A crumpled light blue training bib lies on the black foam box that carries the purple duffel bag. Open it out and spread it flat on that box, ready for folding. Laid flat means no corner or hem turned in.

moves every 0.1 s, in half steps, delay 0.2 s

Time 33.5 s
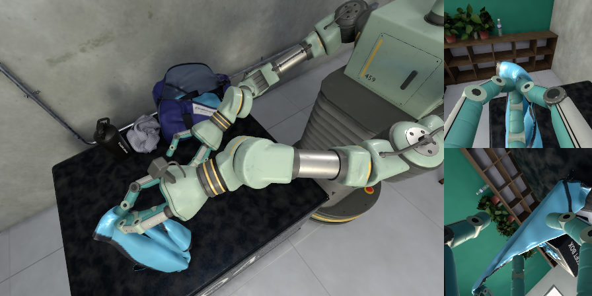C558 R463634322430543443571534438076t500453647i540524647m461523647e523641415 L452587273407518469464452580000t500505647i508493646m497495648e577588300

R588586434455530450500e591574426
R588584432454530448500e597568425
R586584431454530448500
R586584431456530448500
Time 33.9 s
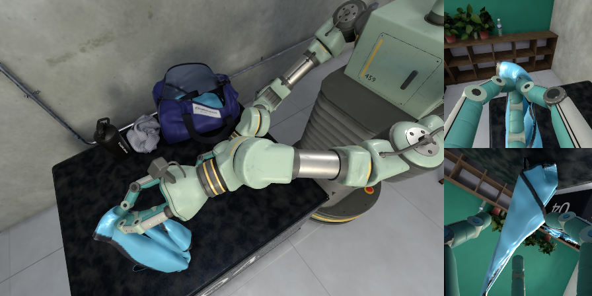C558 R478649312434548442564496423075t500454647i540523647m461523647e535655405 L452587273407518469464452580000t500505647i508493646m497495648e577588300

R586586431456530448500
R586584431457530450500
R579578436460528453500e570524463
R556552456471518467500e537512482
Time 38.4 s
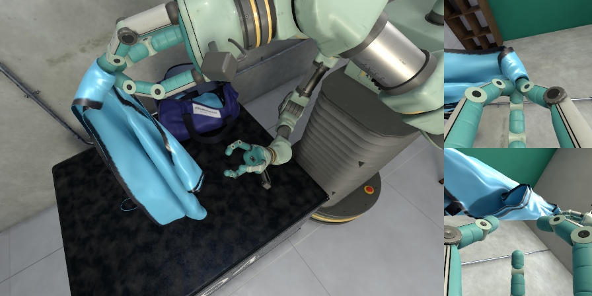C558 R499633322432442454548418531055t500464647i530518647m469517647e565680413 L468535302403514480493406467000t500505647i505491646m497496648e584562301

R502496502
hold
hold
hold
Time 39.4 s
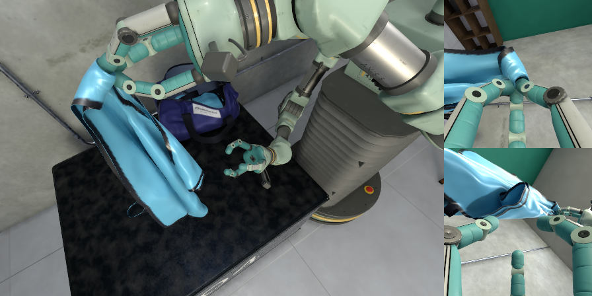C558 R499632322433441455549419533055t500464647i530518647m469517647e564679413 L468535301403514480493406467000t500505647i505491646m497496648e584562301

hold
hold
hold
hold
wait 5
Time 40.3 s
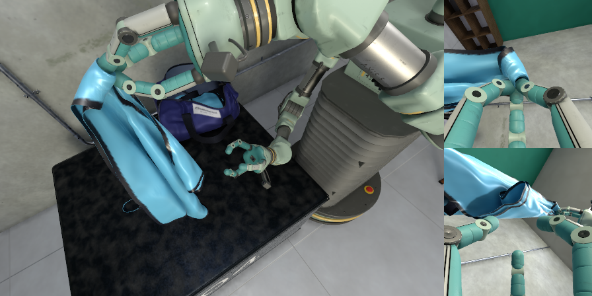C558 R499632322433441455549419533055t500464647i530518647m469517647e564679413 L468535301403514480493406467000t500505647i505491646m497496648e584562301

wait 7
Re486494501
Re464484512
Re441472519
Re427464521
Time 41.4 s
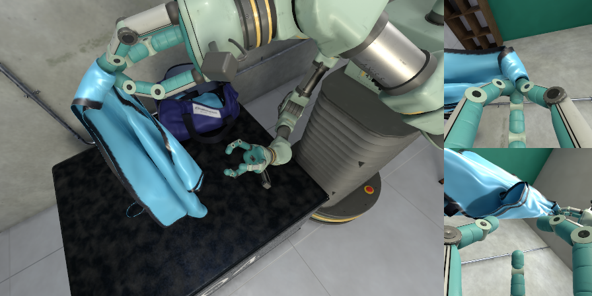C558 R499632322433441455549419533055t500464647i530518647m469517647e564679413 L468535301403514480493406467000t500505647i505491646m497496648e584562301

Re423458520
Re424454516
Re427450511
Re430446507
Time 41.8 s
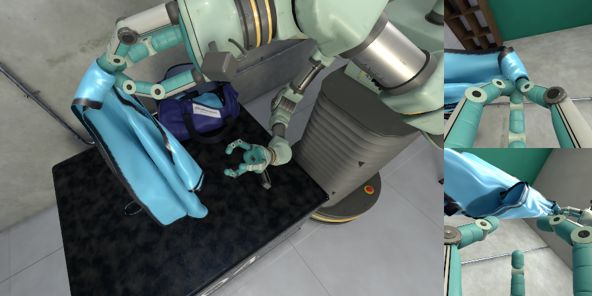C558 R499632322433441455549419533055t500464647i530518647m469517647e551673418 L468535301403514480493406467000t500505647i505491646m497496648e584562300

Re433444502
Re436440497
Re439440492
R502496500500502500500t500505500i495497500m505497500e449444488
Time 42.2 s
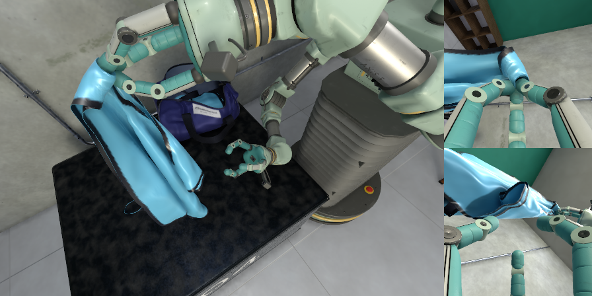C558 R499632322433441455549419533055t500464647i530518647m469517647e542666419 L468535302403514480493406467000t500505647i505491646m497496648e584562300

R502496500e467462489
R502496500500504502500t500505500i495497500m505497500 L505496503
R506496499500508502500t500502500i497499499m503499499 L507496505500498500500
R509492496500514502500t500508498i490494497m510495497 L510498508500496500500e502494502
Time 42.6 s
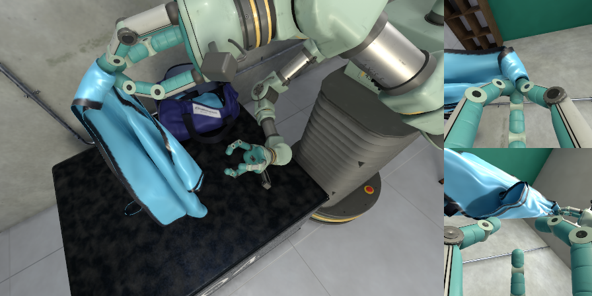C558 R499632322432441455549419533046t500469647i526515647m473515647e533657418 L468535301403514480493406467000t500505647i505491646m497496648e584562301

R512490491500522502500t500501500i498499500m502499500 L515498511500494500500e506490499
R516488487498530502500t500505499i493496498m507496498 L519498514500490500500e508484500
R521488481498538502500t500498501i504502501m497502501 L525500519500486500500e511478502
R524486479499546504500 L528502527500482500500e514470507
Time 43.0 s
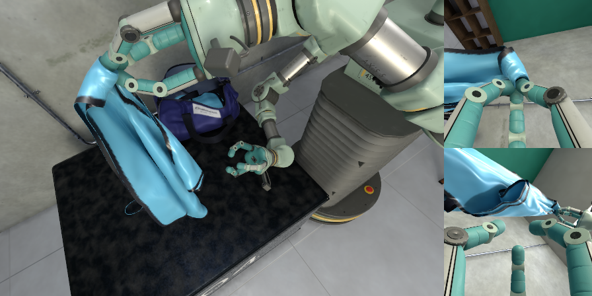C558 R500632322430441460552420529033t500474646i520512645m479512645e535658415 L468535302403514478494406467000t500505647i505491646m497496648e585561300

R526484478499552504500 L533502530500478500500e515462513
R528484476499556504500 L536502533500476500500e513456524
R528484476499556504500 L538502537500474500500e515452532
R526484476499552504500 L541504538500474500500e515450540
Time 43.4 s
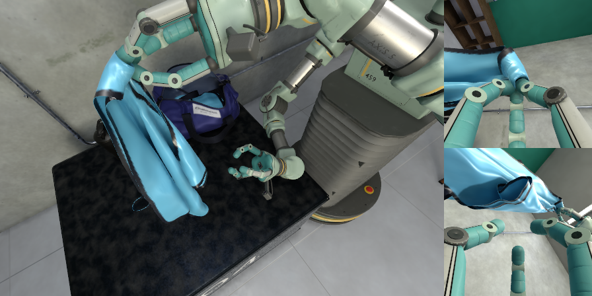C558 R502630319424439478559421516038t500472647i523513646m477513646e543661402 L472536306406514469497406467000t500505647i505491646m497496648e588556300

R523486481499546504500 L539504539500474500500e512448549
R519486484501538504500 L539502539500474500500e511452553
R514490489500530502500 L534502536500476500500e510456557
R511492494500520502500 L531502532500478500500e508462556
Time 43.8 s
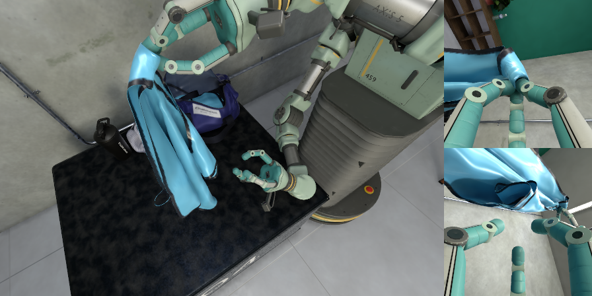C558 R506628315423437502563423498039t500472647i524514646m476514646e554660384 L478537311411514456502406466000t500505647i505491646m497496648e591547306

R507494496500512500500 L526502525500482500500e506470550
L521498520500486500500e503478542
L515498515500490498500e503484532
L511498512e499490525
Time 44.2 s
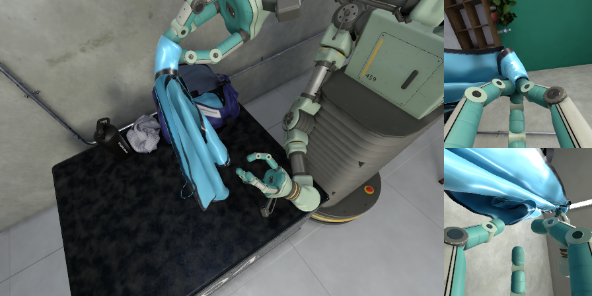C558 R508627314425436513563424489039t500472647i524514646m476514646e560657376 L483537316417514445506406467000t500505647i505491646m496496648e593540315

L508498507500496500500
hold
L505498503
hold
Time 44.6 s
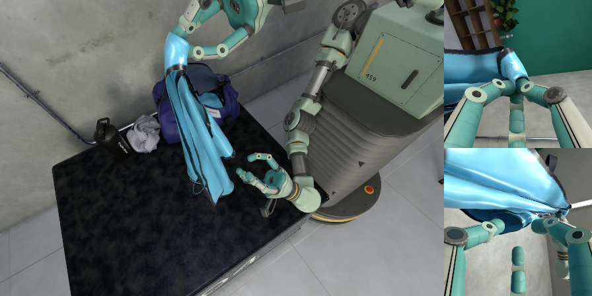C558 R508627314424436513563423488039t500472647i524514646m476514646e561656376 L485537318420514442507406467000t500505647i505491646m496496648e594537319

hold
hold
L502496502
hold
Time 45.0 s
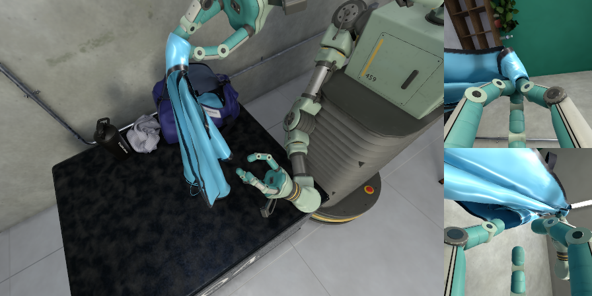C558 R508627314424436513563423488039t500472647i524514646m476514646e560656376 L485538318420514441508406467000t500505647i505491646m496496648e594536319

hold
hold
hold
hold
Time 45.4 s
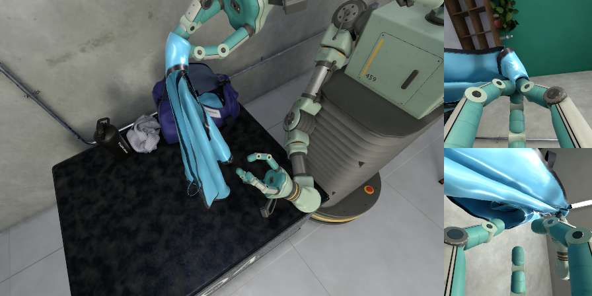C558 R508627314424436513563423488039t500472647i524514646m476514646e560656376 L485538318420514441508406467000t500505647i505491646m496496648e594536319

hold
hold
hold
hold
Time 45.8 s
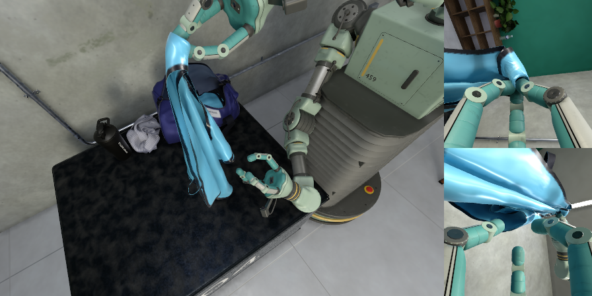C558 R508627314424436513563423488039t500472647i524514646m476514646e560656376 L485538318420514441508406467000t500505647i505491646m496496648e594536319

hold
hold
hold
hold
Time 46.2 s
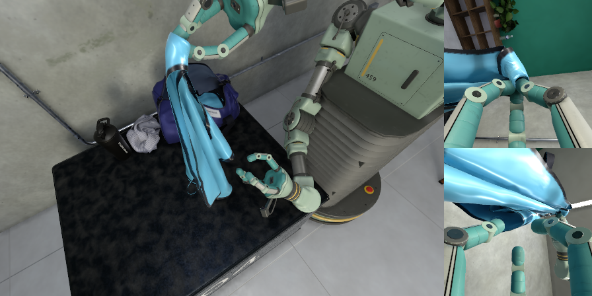C558 R508627314424436513563423488039t500472647i524514646m476514646e560656376 L485538318420514441508406467000t500505647i505491646m496496648e594536319

hold
hold
hold
hold
